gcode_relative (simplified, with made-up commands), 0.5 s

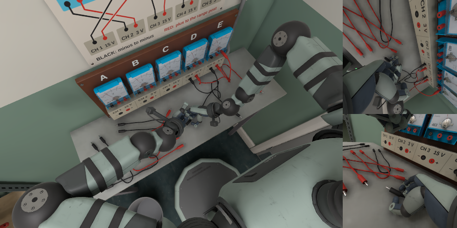R 393 6 -2, -17 56 -81, 95 30 1, 11, tips 15 22 90, 15 56 91, 5 36 62, -8 34 55. L 409 23 167, 48 -88 -6, -2 -7 100, 11, tips 14 -23 90, 15 -56 91, 5 -36 63, -9 -34 55. Base. Camera 195 201 762, 33 -18 -93, -49 -87 -1

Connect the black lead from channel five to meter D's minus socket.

T1 G91 G1 X-1.1 Y1.9 Z1.0 A0.0 B0.0 C0.0 S4.9
T1 M100 (thumb) 0.7 4.1 -0.4
T1 M100 (index) 0.6 -4.5 -0.1
T2 G91 G1 X0.0 Y0.0 Z0.0 A0.0 B0.0 C0.0 S11.0
